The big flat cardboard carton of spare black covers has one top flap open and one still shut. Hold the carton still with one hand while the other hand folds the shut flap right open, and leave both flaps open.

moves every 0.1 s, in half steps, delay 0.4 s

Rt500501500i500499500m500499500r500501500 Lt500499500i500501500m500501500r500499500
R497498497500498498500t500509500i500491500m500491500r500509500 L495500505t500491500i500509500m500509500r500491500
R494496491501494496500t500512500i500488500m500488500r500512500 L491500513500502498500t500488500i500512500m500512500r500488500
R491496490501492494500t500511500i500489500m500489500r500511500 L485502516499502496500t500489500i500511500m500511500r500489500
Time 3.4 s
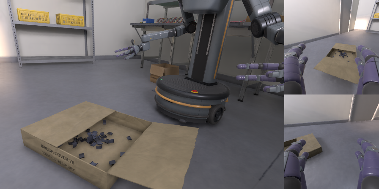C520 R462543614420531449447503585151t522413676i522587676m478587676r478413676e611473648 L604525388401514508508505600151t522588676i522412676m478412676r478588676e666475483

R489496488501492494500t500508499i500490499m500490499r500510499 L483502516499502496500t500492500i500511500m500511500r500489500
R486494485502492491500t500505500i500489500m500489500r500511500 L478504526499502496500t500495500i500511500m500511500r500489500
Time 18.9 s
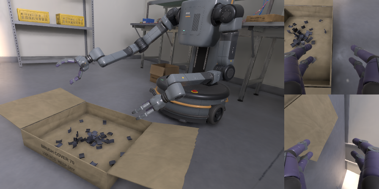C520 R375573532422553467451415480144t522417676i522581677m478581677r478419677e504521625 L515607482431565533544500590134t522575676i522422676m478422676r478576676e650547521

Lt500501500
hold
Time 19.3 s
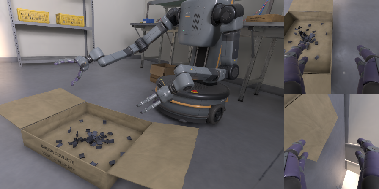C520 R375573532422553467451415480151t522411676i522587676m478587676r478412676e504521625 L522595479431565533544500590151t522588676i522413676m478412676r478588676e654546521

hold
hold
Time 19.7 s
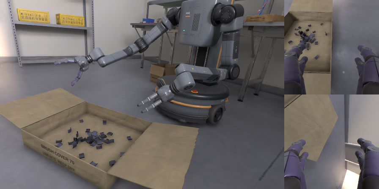C520 R375573532421553467451415480151t522413676i522587676m478587676r478412676e504521625 L522595479432565534544500590151t522588676i522412676m478412676r478588676e654546521

hold
hold
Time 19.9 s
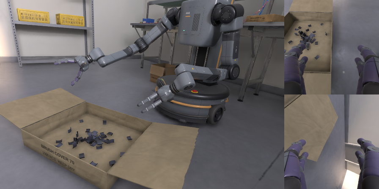C520 R375573532421553467451415480151t522413676i522587676m478587676r478412676e505521625 L522595479432565534544500590151t522588676i522412676m478412676r478588676e654546521

hold
hold
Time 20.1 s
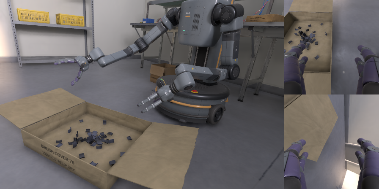C520 R375573532421553467451415480151t522413676i522587676m478587676r478412676e504521625 L522595479432565534544500590151t522588676i522412676m478412676r478588676e654546521

hold
hold
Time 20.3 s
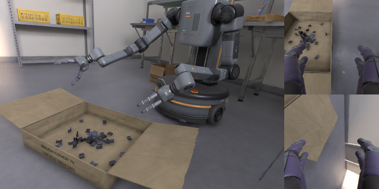C520 R375573532421553467451415480151t522413676i522587676m478587676r478412676e504521625 L522595479432565534544500590151t522588676i522412676m478412676r478588676e654546521

done
